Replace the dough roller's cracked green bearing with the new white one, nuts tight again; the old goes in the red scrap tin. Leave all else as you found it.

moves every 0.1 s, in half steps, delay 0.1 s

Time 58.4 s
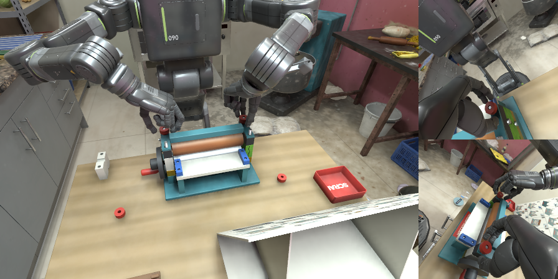C540 R463591375500600500599500516031t515524624i524570625m506570625r490540566l479539559e376558407 L518591386500600500532500405031t515476624i524430625m507429625r490460566l479461559e555538429

Rt503529488i498485496m499485495r500500497 Lt500498501i500504501m500504501r500500501
R502496504t503528488i498486496m499486495r500500497l500500498 Lt500497500i500504500m500504500
Rm500486495l500500498 Lt500496500i500505500m500505500
Rt503528488i499485495m500485494r500500497l500500498 Lt500496500i500501500m500505500
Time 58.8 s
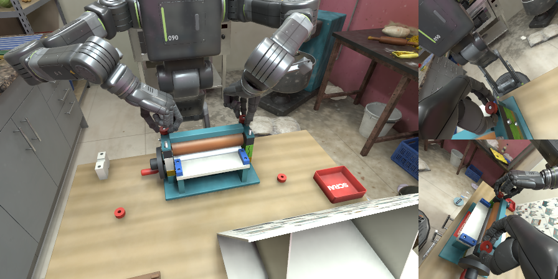C540 R463591375500600500599500516016t516533622i523564624m505565624r491540562l479539556e375558407 L518591386500600500532500405022t515472624i524435626m507434625r490460566l479461559e555538429

Rt503530487i499484495m500484494l500501498 Lt500499500i500502500m500501500
Rr500500497l500501498 Lt501486496i499509497m499507497r500500498l500499499
Lt503473489i498515494m499513493r500500497l500500497
Rr499501498l500501498 Lt504466484i497519492m499517491r500500497
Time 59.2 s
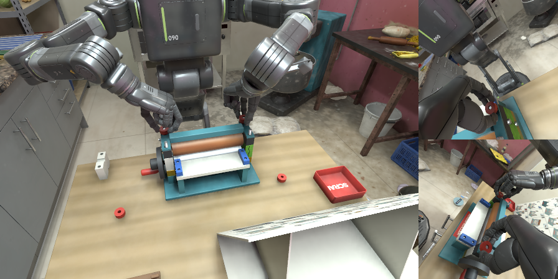C540 R463591375500600500599500516016t516533623i524563624m506564624r491540559l479540553e375558407 L518591386500600500532500405019t515470624i524436626m506435626r490460566l479461559e555538429

Li497518493r500500497l501500497
R502498504500498500500 L500498503500498500500m499517492r500500497
R502498504500482500500t502530486r500501499l500501499 L500498503500484500500t503468485i496518493r500500497l501499498
R502498504500466500500 L500498503500468500500r500500497l500500498
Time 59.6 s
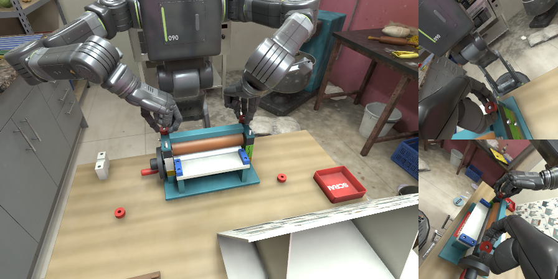C540 R463591375500600500599500517016t516533623i524563624m506564624r490541557l478541552e375558407 L518591386500600500532500405016t516468624i525438625m506436625r490460562l479461556e555538429

R503498502499460502500 L500498503499460502500
R502498504499458502500t500531486m500486494r500502499 L500498503499458502500r500499497l500500498
R502498504500458500500 L499496502500458500500
R499498504500460500500t496531486m501488494 L499496502500460500500e530496517
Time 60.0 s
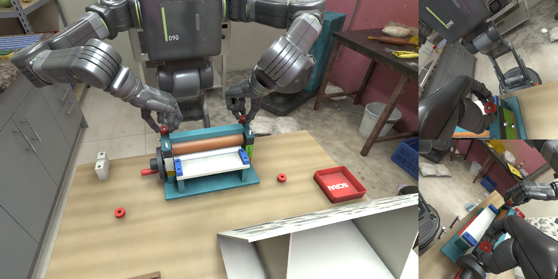C540 R464591375500600500591500542015t521532623i524563625m505562624r490542556l478542551e381559404 L518591387500600500556500417015t511467623i523438625m506435625r490460559l479461553e561539432

R499498504500462500500 L497496500497462500500t511469486i497517494m500520491r500499498l500499499
R501498506500460500500t493530486 L497496500497462500500
R501498506502460501500 L497496500499460502500t514469486r499499499l500499499
R500498507502460501500t492530486i497484494 L497496500499460502500
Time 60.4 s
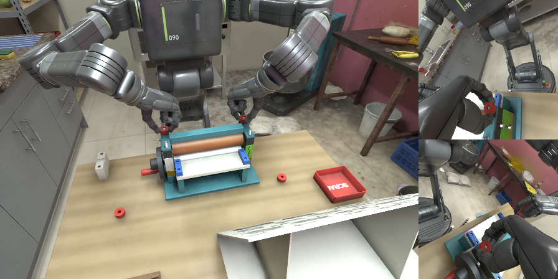C540 R464591374500600499575500566014t523533623i525564625m505561624r490543556l478542551e388558402 L518591387500600501577500436014t507466623i524440625m508434625r490459557l479460552e568538436

R498498509500454500500 L497496498497456500500t518469485m497522490r499498499l500499499
R498498509500446500500t490530486m500490495 L497496498498448499500e533490530
R500498507500434500500e555470484 L497496498498434499500t520468485m496522490
R500498507500426500500e556442482 L500496497497424500500
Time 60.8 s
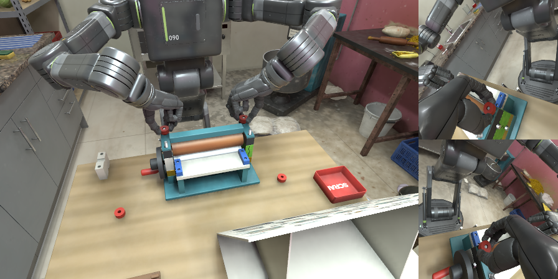C540 R464591374500600500550500587014t522533623i524563625m505560624r490543556l478542551e397557399 L518591387500600501593500464013t506466622i525441625m510434625r490457556l478458551e575538442

R502498507500424500500e558438486 L500498500497422500500t518467484
R504498505499432502500i497487496m501486494e554446491 L502498504499432502500t507466484i497519492m499517492
R504498505499456502500 L502498507499460502500t501467485m499513494
Rt504530486i497487495m500485493 L501498508500486500500t497468485
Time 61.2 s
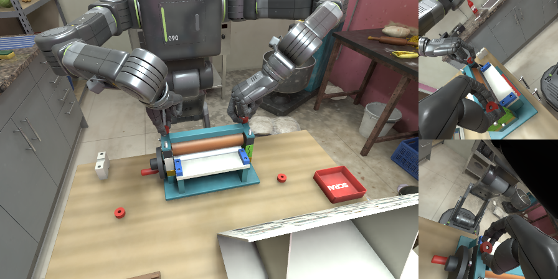C540 R463591374500600500500500600015t510533623i525562624m505564624r490543556l478542551e408545396 L518591386500600500599500517013t525467623i523437626m506441624r489457556l478458550e585534452

L501498506
Rt507531487
R500498503 Lt498468485m501513493
Rt509531486
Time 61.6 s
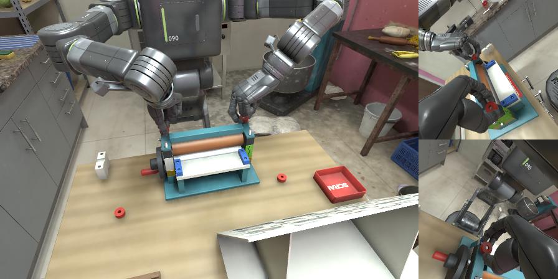C540 R463591374500600500492500600015t509532623i525561624m506563624r490543556l478542551e409544396 L518591387500600500597500523014t523467624i524438625m505440624r489457556l478458550e585534453

Lt497468485
hold
Rt507527489i497488496m500488495 Lt497473489i496517494m499513494
R502498504t503512496i498495498m500495498 Lt499488497i498507498m500506498
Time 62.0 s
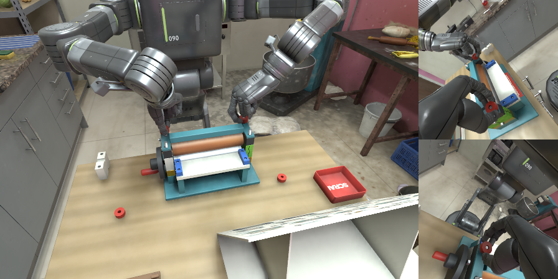C540 R464591374500600500492500600015t510532623i525562624m506563624r490543556l478542551e409544396 L518591387499600500597500523015t521467624i525437625m506438625r489457556l478458550e585534453

R504498505500502500500t499500500i500501500m500501500e502494501 Lt501500500i501500500m500501500
Rt499499500e502494501 L502498504498502499500t502501500i501499500m500499500
R504498505500504500500t499499500i500501500m500502500 L502498504498506499500t501501499i500498499m500499499
R502500504500534500500t499499499i500502500m500502500 L502500504500534500500t501501499i500498499m500498499
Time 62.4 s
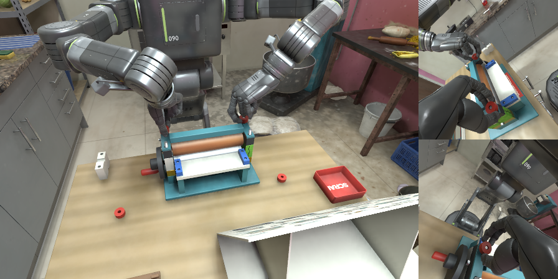C540 R464591375500600500493500600019t510530623i525563624m506564624r490543556l478542551e410544396 L518591387500600500597500523019t521470624i525436626m506436626r489457556l478458550e586533453

R498500503500570500500t500498499i500503500m500503500e444506505 L500500503501570498500t500504500i500496500m500497500
R494498501500592500500m500501500 L496500502501592498500t497505501i499497500m500496500r500501502l500501501e441522438
R493496502500598500500i501500500 L496498502501598498500t495504501m500497500r500502506l501502505
R493494502500598497500i500499500 L496496502500598500500t495502500i499500500m501497500r500502504l500501504
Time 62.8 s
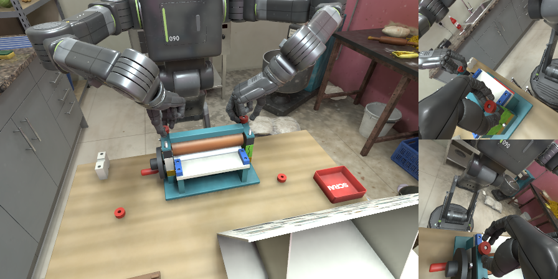C540 R464591375499600500536500593024t509527623i525566624m506567624r490543556l478542551e399544397 L519591387500600500598500479026t521473624i525431625m506432625r490457556l478459551e579537445

R496498502500598497500t502498501i499500500r500499502l500499501 L498500503500598500500i500501500m501500500r500502506l501501506e417506440
R498496503500600500500t503498502i499501501m500501501r500497503l501498505 L499498502500600500500t498500500m500502500r500501505
R499496504500596500500t505498502i499501501m500500501r500498510l501497509e426482535 L499498502500596497500t498499500i500502500m500502500r500501505l501501504e421494456
R500496503500564497500t504503501i499497501m500497501l501498507 L499498502500564497500t499496500i500505500m500505500
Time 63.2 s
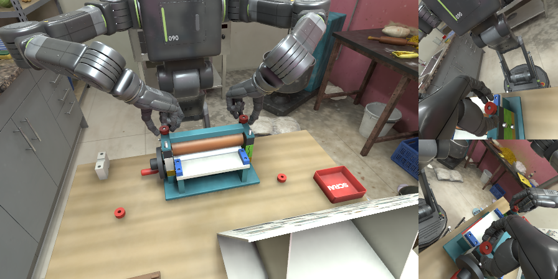C540 R464591375499600500590501544026t511526623i524566625m506567625r490541558l478541553e380545403 L518591387499600500557501418029t516475624i524431625m507430625r490460563l478461557e562539433

R500496503500526497500t502505500m500496500 Li500505500m500505500
Ri500498499m500499499 Lt500496500i500504500m500505500
R503498502499496502500t501509498i499496498m500496498r500500498l500500498 L504500501500494500500m500501499
R502498501497466500500t501514495i499494497m500494497r500500497 L503500502500464500500t501491498i499505499m499504498r500499498l500499498
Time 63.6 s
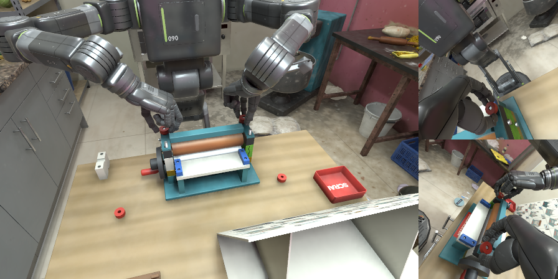C540 R463591375500600501599500517021t515529624i524564626m506566625r490541566l479539560e374543407 L518591387500600500532500405021t515471624i524436626m507435626r490460566l479461559e556538429

R502498501500428500500t501515495i499493498m500493497r500500497l501500497 L503500502498428499500t502484495i498508497m499508496r500500497l501500497e555500526
R504498501500406500500t501515495i499491498m500492497r500500497 L503498502500408500500i498508497l501500497
R504498501500400500500t500515495m500491497r500500497l501501497e588502466 L503498502500402500500t502485495i498508497m500508497r500500497l501499497e581496548
R503498502500398500500t500516495i499490498r500500497 L502496504499398502500t502485495i498509497r500500497l501500498
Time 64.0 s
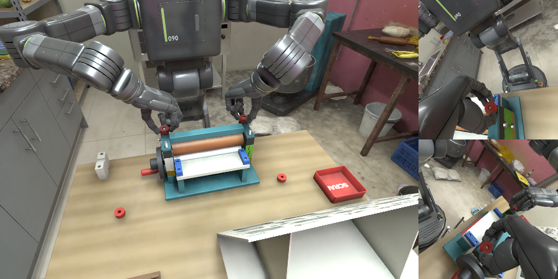C540 R463591375500600500581500558018t516531623i524564625m506564624r490540562l479539557e383545402 L518591386501600500570500428017t515468624i524437625m506436624r490460563l479461557e565539434

R502498504499398502500m500493498r500500497l500500498 L502496504499398502500r500500497l500500498
R502498504499398502500r500501497l500500498e599490481 L502496504499398502500i499509497r500499497l500500498e570482570
R505498504499400502500t499515496i498493498m500494498r500500498e590464490 L502496504497400500500t502487496i499508498m500507498r500500498
R502498504499434502500t500506498i499497499m500498499r499500500l500501500e561462496 L500496503499432502500t501495499i499503499m500503499r500500501l501500500e531480538
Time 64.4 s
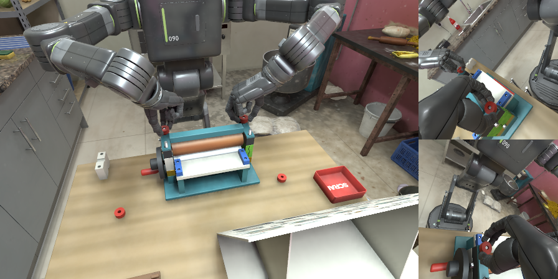C540 R464591375501600500519500598017t517531624i524563625m506563625r490541559l479540554e403544397 L518591387501600501600499496017t515468623i524436625m506436624r490460560l479460554e582536448

R502498504499478502500t499500500i500501500m500501500r500500502l500500501e523476500 L500496503499478502500t500501500i499500500m500499500l501500501
R500498503499528502500t499500500m500502500 L500498500498530499500t500501500i499499500
R499498502499572502500t499499500i500502500m500503500e448490506 L500498500498572499500t500502500i500499500m500499500l500500501e462522454
R496500502500596500500i500502500 L499500502500594500500
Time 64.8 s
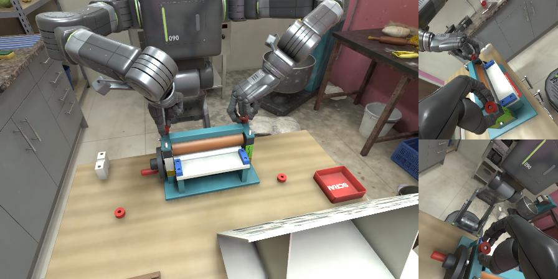C540 R464590375500600500499500600021t517528624i524564625m506564624r490541560l479540554e408539396 L518591387500600500599500516021t515469624i524434626m506433625r490460561l479460554e585535452

R495498504500600500500 L496498502500600500500
R495498504501604498500 L496498502500602500500m500500499e420508433
R498496503500602497500i500501500r500500501l501500501 L499498502501600498500
R498496503498602499500i500501500e412484537 L500498503501602498500m500501500e411498448
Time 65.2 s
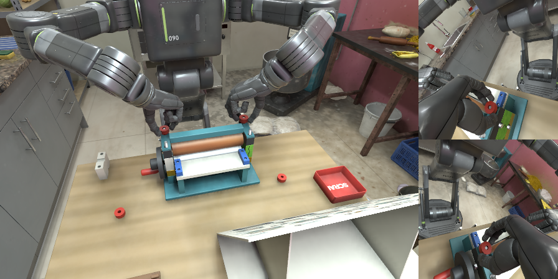C540 R464591375499600500566500575024t517527624i524566625m506566624r491541560l479540554e390538400 L518591386500600500584500446022t514471624i524433626m506433625r490460561l479460555e571539439

R499496504500600500500t498501500i499498500m500500501r499499506l500499505 L499498502500598500500t501501501i500502500m500500501r500500505l500501505
R501496506501566498500i499499500m500501501 L499496502498564499500t500502501i500503500m500503501
R502496504500526497500t499506499i499496499m500498499r500500503l500500503 L500498503500526497500t501500500i500501500m500499500
Rt501513496i499494498m500494497r500501498l500501498 L504500501500504497500t501492498i499504499m500503499r500499500l500499500
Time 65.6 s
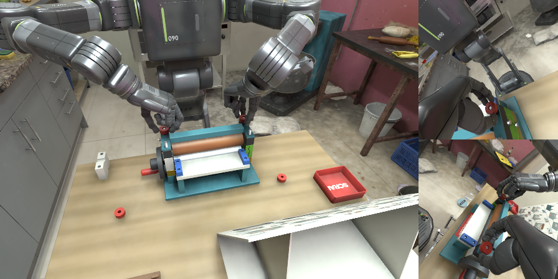C540 R463591375500600501598500519023t515528624i524565625m506567626r490540565l479539558e375535406 L517590386499600500534501406023t515472624i524435626m506434625r490460565l479461559e556539430

R502498501500496500500t502518494i499491497m499491496r500500497l501500497 L504500501500496500500t501485496i499507498m500505498r500500497l501500497
R502498501500466500500r500500497l501500497 L503498502500466500500t501491498i499505499m500503499l501499497e524496511
R502498501499428502500i499492498m500491497r500500497l501501498e553512472 L502498504498428499500i499505498m500503499r500500497
R504496501497408500500r500500497l500500498 L502498504498406499500t502491498i499506498m500503499r500500497l501499498
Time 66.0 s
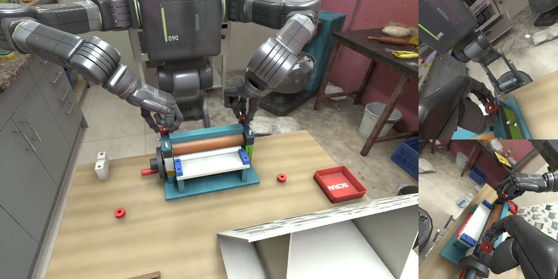C540 R463591375500600501596500528017t516532623i523563625m506566624r490540563l479539556e376536406 L518591386500600500542500409018t515469624i524435625m506435625r490460563l479461557e558538430

R503496502500400500500t499515496r500500497l500500498 L505498504499400502500t502489497i499507498m500504499l500500498e583502552
R503498502500398500500t498515495m500493498r500501497l500500498 L503498502499400502500t502487496i499508498m500505498r500500497l500500498
R503498502500398500500 L502498504499400502500t503485495i498509497m500506497l500500498e576488565
R503498502499398502500t498516495r500501498l500501498 L502498504499398502500t503485495i498510497m500507497r500499497l500499498
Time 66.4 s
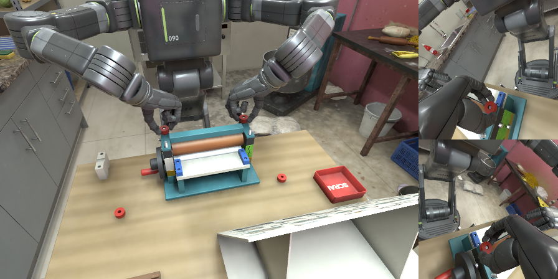C540 R463591375500600500554500584017t517532624i523563625m507565624r490540559l479540553e393539399 L518591386501600500592499460018t514468624i524435625m506435625r490460560l479460555e574538441

R504498505499402502500t498514496i499494498m499494498e591494488 L500496503499402502500t502487496i498509498m500505498e554472561
R504498505500434503500t499506498i500497499m500497499l501500500 L500496503499434502500t501495498i500504499m500502499r499500500
R502498504500476503500t500500499i500501500m500501500r500500501l500499501 L500496503499478502500t500501500i501500500m500499500r500501502l500501501
R500498503500528500500t499500500i500502500m500502500 L499498502500530500500t500501500i500499500m500499500
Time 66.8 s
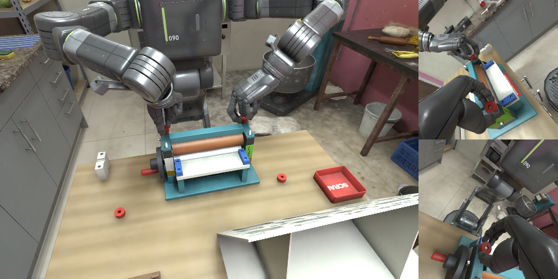C540 R464590375500600500492500600018t518531624i523563625m506564625r490541557l479540552e410538396 L518591387500600500597500524018t515468624i524435625m506435624r490459558l479459553e585533453

R500498503498572499500t499499500i500502500m500503500e441502506 L500498500498572499500t500502500i499498500m500499500
R498498503500594500500 L497498500500594500500
R495498504500600500500m501500500e410500517 L498498503500600500500
R495498504500600500500m500499500 L498498503500600500500i500501499
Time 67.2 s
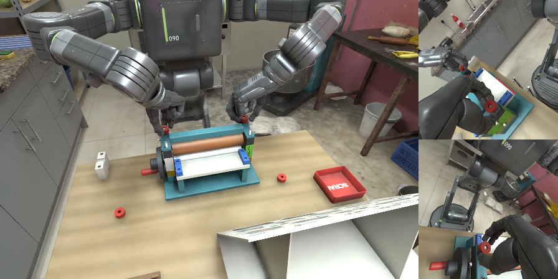C540 R464591375500600500534500594023t516528624i524565625m506567625r490541558l478540553e400539397 L518591386500600500598500481023t515470623i524431626m506433625r490460560l478460554e579538445

R496496505500602500500e406490532 L498498503500602500500e414500438
R496498505500602500500 L498500503500602497500i500501500
R499496504498600499500t498499501m500500501r500499507l501499506e424476538 L499496502500598497500t500501501m500500501r500500506l501501506
R500496503500568497500t499501500i500501500r500499508l501500507 L500498503501566498500t500499501i500503501m500499501
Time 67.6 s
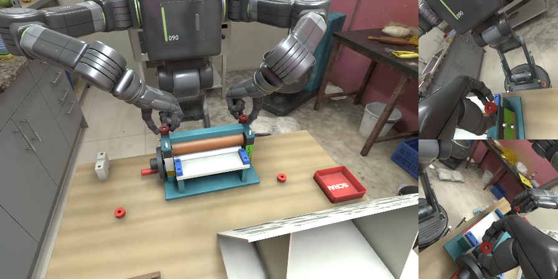C540 R464591375499600500589501545023t517528624i524565625m506566625r490541558l478540553e380537404 L518591386499600500558500419023t515470623i524433625m506433625r490460560l478460554e562539433

Rt499509498i499497499m500496499r500500504l500500504 Lt500502500i500502500
R503498502t501517495i499492498m499492497r500501498l500501498 Lt501494498i499502499m500503499l500499500
R503498502500496500500t501516495m499491496r500500497 L503500502498496499500t501487496i499505498m500506498r500499498l500499498
R502498501500466500500r500500497 L500500503498466499500t502481494i499507497m500509496r500500497l501500497e523496510
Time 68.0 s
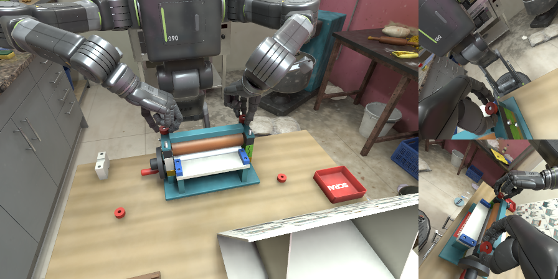C540 R463591375500600500599500517018t516531624i523563624m506565625r490541564l479539558e374535407 L518590386500600501533501405022t515471624i524435625m506433625r490460566l479461559e556539429

R502498501497428500500t501516495i499494499m500492497r500500497l501501498 L500498503500428500500t502483495i499507498m500507497r500500497l501500497
R504498501497406500500i499493498l501501498e575518464 L502496504500406500500i499507498m499507498r500500497e574500538
R504498501500398500500t500516495i499492498r499500497l500501498 L502496504499400502500r500500497l500500498
R503498502500398500500l500500498e597506468 L502498504499400502500t501483495r500500497l500500498e578494559
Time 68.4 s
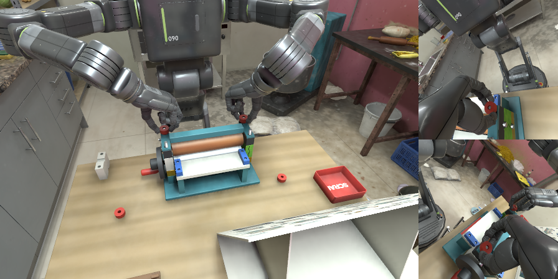C540 R463591375500600500582500558017t517532623i523563625m506564625r491541560l479540554e383538402 L518591386501600500571500429018t515468623i524436624m506435624r490460562l479461556e566539435

R503498502500398500500t498517494r500501497l500500498 L500498503499400502500i499508498m500508497r500500497l500500498
R503498502499398502500 L500496503499400502500
R505500504499398502500t498515495i499494498m500494498r500501499e594494488 L500496503499400502500t501486496i499507499m500507498l500500498e556474562
R504498505500432503500t500506498i500498499m500497499 L500498503499432502500t501494498i499503499m500503499l500499500
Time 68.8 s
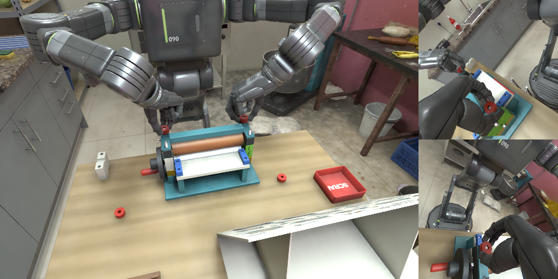C540 R463590375501600500520500598016t517532624i524563625m506564625r490541557l479541552e403539397 L518591387501600500600499496017t515468624i524436625m506435625r491460559l479461553e582537448

R504498505502476501500t501500500i500501500m500501500r500499501l500500501 L500498500499476502500t500501500i500499500m499500500r500500501l500500501
R502500504500528500500t500499500 L500498500500530500500m500499500
R499500504500572500500t499499500i500502500m500502500 L500498500500574500500t500501500i500499500e462522454
R496500502500594500500e420502510 L498500499500594500500t500501500
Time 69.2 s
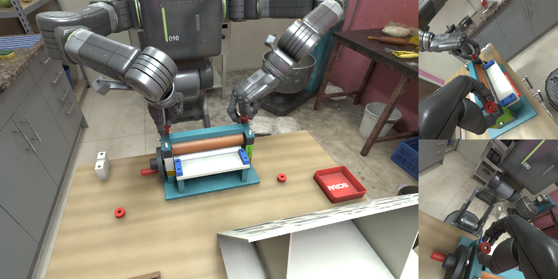C540 R464590375500600500500500600020t519529624i524564625m506564625r490541558l478541553e408539396 L518590387500600500599500516021t515469624i524434625m506433625r491460559l479461554e585535452

R496498502500600500500i500501500 L497498500500600500500m500500499
R495496504500600500500e405496524 L498498503501602498500i499502499
R496498505500602500500 L498500503501602498500
R498496506498602499500e412480537 L499496502500600500500
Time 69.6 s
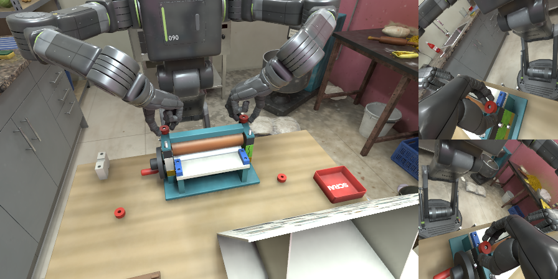C540 R464591375499600500566500575023t517528624i524565625m506566625r490540558l478541553e390539400 L518591386500600500584500446022t515470624i524433625m506433625r491460559l479461554e571538438

R499496504500598497500r500500501 L499498502500598500500m500501500e418496456
R499496504500568497500 L500498503501568498500
R500496503500526497500 L500496503500526497500i501501500
hold
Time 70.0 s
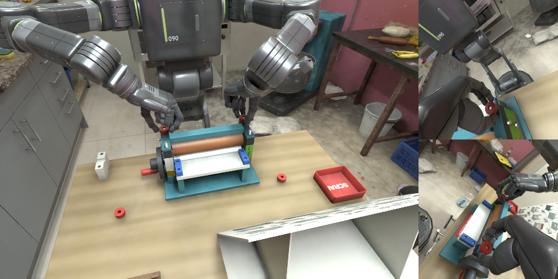C540 R463590375500600500598500519022t517528624i524565625m506566625r490540559l478541553e374534407 L518590387499600501534501406022t515471624i523434624m506433624r491460559l479461554e556538430

hold
Rt498500501i500501501r500500507l501498507 Li500499501m500500501r499500507l500500506
Rt498499500 L500498503500498500500t500498501i499502501m500499501
R500498503499498502500t498505499i499498500m500498500r500500505l500499504 Lt500499500i499499500
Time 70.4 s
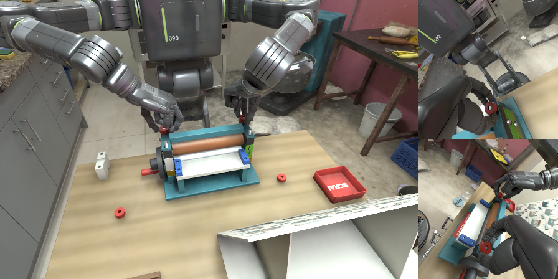C540 R464590375501600500599499517023t517528624i524566625m506566625r490540561l479540555e374534407 L518590386500600500532500405022t515471624i524434625m506433625r490460561l479461555e556538429

R500498503499490502500t500513496i499493498m500494498r500501498l500501498 L502498501500492500500t501491498i499504499m500504499r500499499l500500499
R502498501500458500500t501519494i499490497m500490497r500500497l501500497 L503498502500458500500t501490497i499504499m500506498r500500497l501500497
R502498501500424500500r500500497l501500497 L502498504500422500500t500493498m500504498e560502530
R503498502499404502500r499500497l501500498 L502498504499404502500t501492498i499505499m500504499r500500497l501499497
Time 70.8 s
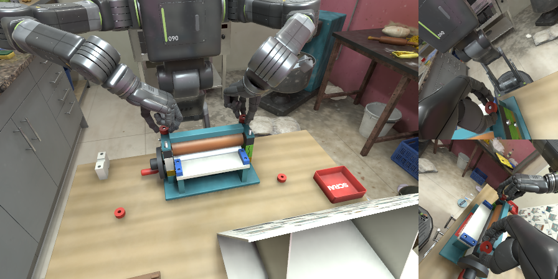C540 R463591375500600500595500530018t516532623i524564625m506565625r491541563l479539557e376536406 L518590386500600500545500410019t515469624i524435625m506434625r490460564l479461558e558539430

R505498504499400502500l500500498e593510462 L502498504499400502500t501490497i499505498r500500497e583498552
R505498504500400500500t501517495r500500497l500500498 L502498504499400502500t501488496i499506498m500505498l500500498
R503498502500400500500l500500498e602502474 L502498504500400500500t501486496i499507498m500506498r500500497l500500498e574488565
R503498502500398503500t500518494r500501497l500501498 L500498503499398502500t502485495i499508498m500507497l500500498
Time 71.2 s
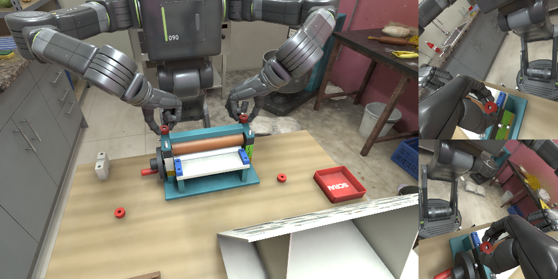C540 R463590375501600500551500586017t516531624i524563625m507564625r490540560l479539554e394539399 L518591387501600500593500463018t515468624i523435625m506435625r490460561l479460555e575538442

R504498505499404502500t500514496i499495499m499494498e590496490 L500496503499406502500t501488496i499507498m500506498e551476558
R504498505499442502500t500504499i500498500m500498500r500500501l500500501 L500496503499444502500t500496499i499502499m500502499r500500501l500500501
R502498504500486503500t499500500i500501500m500501500 L499498502499488502500t500501500i500499500m500499500
R499500504502538501500t499499500m500502500 L500498500500538500500t500502500i500499500m500499500
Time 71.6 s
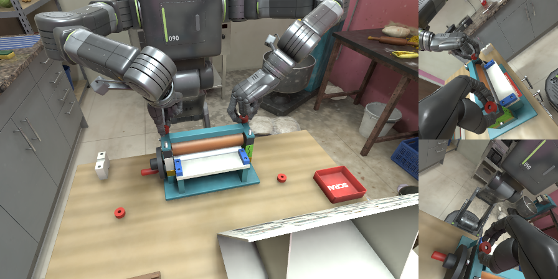C540 R464590375501600500491500600018t518530624i524563625m506563625r490541558l479540553e410538396 L518590387500600500597500525018t515468623i524435625m506435625r490460559l478460553e586534453

R499500504500578500500t499499500i500502500m500503500e441502506 L500498500500578500500i500499500m500499500e457520450
R496500502500596500500i500502500 L497498500500596500500
R496498502500602500500i500501500 L496498502500602500500
R495498504500604500500e402494527 L496500502501602498500e418512433
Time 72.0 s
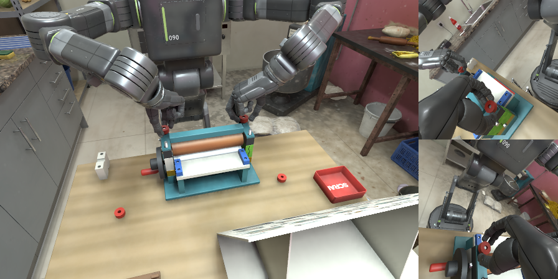C540 R464590375500600500537500593023t517527624i524565625m506566625r490540559l479539554e399539398 L519590386500600500598500478022t515470623i524432625m506432625r490460560l478460554e579537445

R496496505500602500500 L498498503500600497500
R498496503498602499500t500501499 L498498503498602499500e414496448
R499496504498594499500t498503500i500498500m500498500r500500507l500500506 L499498502500594500500t500503501i500501500m500499500r500500506l501501505
R501496506500558497500t499502500i499500500m500499500e460480523 L499496502501558498500i500504501
